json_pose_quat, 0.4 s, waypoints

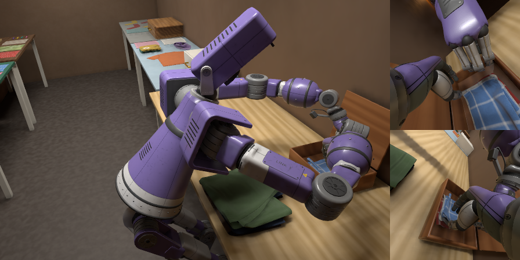R 535 -139 133, 16 0 -99, 19 98 3, 28, tips 15 25 124, 21 68 125, 4 69 125, -12 69 122. L 632 -105 131, 17 0 -98, -13 99 -2, 27, tips 15 -25 124, 21 -68 125, 4 -68 125, -12 -69 122. Base. Camera -191 -893 820, 23 84 -49, 95 -29 -5
{"right": {"position": [0.535, -0.139, 0.133], "rotation": [0.082, 0.095, 0.992, 0.007], "gripper": 0.028, "thumb": [0.015, 0.025, 0.124], "index": [0.021, 0.068, 0.125], "middle": [0.004, 0.069, 0.125], "ring": [-0.012, 0.069, 0.122]}, "left": {"position": [0.632, -0.105, 0.131], "rotation": [0.087, -0.067, 0.994, -0.005], "gripper": 0.027, "thumb": [0.015, -0.025, 0.124], "index": [0.021, -0.068, 0.125], "middle": [0.004, -0.068, 0.125], "ring": [-0.012, -0.069, 0.122]}, "base": [0.000, 0.000, 0.000]}

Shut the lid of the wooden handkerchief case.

{"right": {"position": [0.474, -0.270, 0.158], "rotation": [0.067, 0.297, 0.952, 0.020], "index": [0.021, 0.069, 0.125], "ring": [-0.013, 0.069, 0.122]}, "left": {"position": [0.613, -0.025, 0.159], "rotation": [0.060, -0.259, 0.963, -0.054], "gripper": 0.028, "middle": [0.004, -0.067, 0.125], "ring": [-0.012, -0.068, 0.122]}}
